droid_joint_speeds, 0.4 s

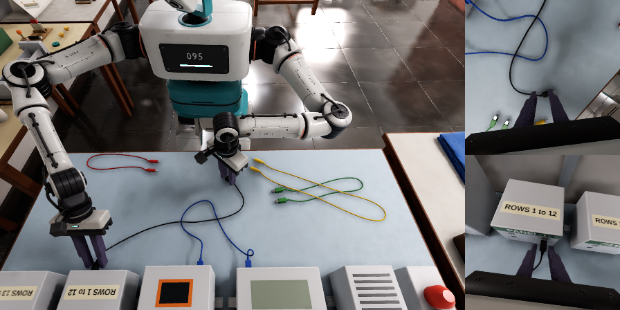R joints 100 35 -119 77 81 -45 46, 676 -240 831, 50 4 -86, 8 -100 0, 30. L joints 75 34 -78 115 80 -98 38, 387 111 838, 0 0 -100, -65 -76 0, 30. Torso joints 298. Base. Camera 781 160 1544, -57 -5 -82, -7 100 -1

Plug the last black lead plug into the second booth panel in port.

[0.20, 0.12, -0.05, 0.26, 0.02, -0.09, 0.09, 0.77, 0.02, 0.00, -0.02, 0.03, 0.01, 0.01, -0.35, 0.77, -0.001, 0.000, 0.000, 0.000]
